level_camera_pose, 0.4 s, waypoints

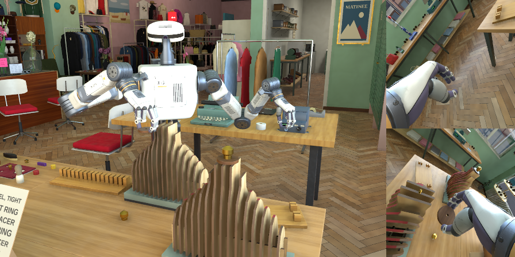R -171 308 1184, 2 100 -1, 78 -2 -63, 51, tips 15 10 124, 23 76 125, 7 75 125, -10 42 56, -22 41 51. L 451 431 1658, 0 100 0, -65 0 76, 23, tips 15 -28 124, 23 -66 126, 6 -66 125, -10 -40 66, -22 -39 60. Base. Camera 637, 0 26 97, 100 1 0
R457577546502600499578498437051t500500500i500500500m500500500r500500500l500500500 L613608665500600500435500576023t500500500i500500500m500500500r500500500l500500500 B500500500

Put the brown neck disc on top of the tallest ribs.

R466563553502600499578498437036t501513500i500494499m500494499r500499500l501499501 Lt500501500i499500500r500500501
